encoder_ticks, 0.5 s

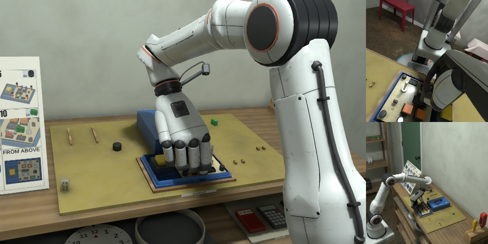R joints 2 23 92 -50 130 148, 475 -65 858, -5 -21 -98, -97 23 0, 0, tips 24 53 154, 27 77 156, 9 61 97, -14 57 87, -30 57 78. Torso joints 346. Base. Camera -108 389 1310, 75 -52 -41, -53 -84 9
2074,2308,3096,1475,3532,3731,0,24,53,154,27,77,156,9,61,97,-14,57,87,-30,57,78,346,0,0,2048

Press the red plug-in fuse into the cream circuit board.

2074,2305,3093,1467,3544,3723,0,25,58,152,27,74,154,9,62,91,-15,59,81,-30,58,73,346,0,0,2048
